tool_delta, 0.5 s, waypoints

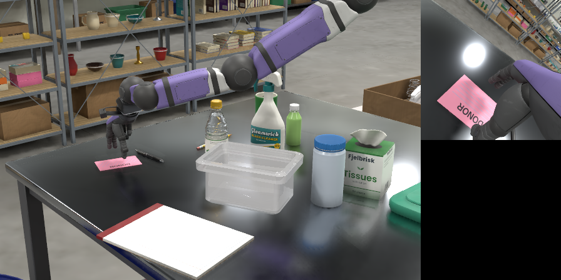R -283 659 1734, 0 100 -1, -49 1 87, 80, tips 15 0 122, 24 95 122, 6 95 123, -9 32 78, -18 32 70. Base. Camera 705, 0 34 94, 100 1 0

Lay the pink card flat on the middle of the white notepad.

R498501534500500504499t500500500i500500500m500500500r500500499l500500501
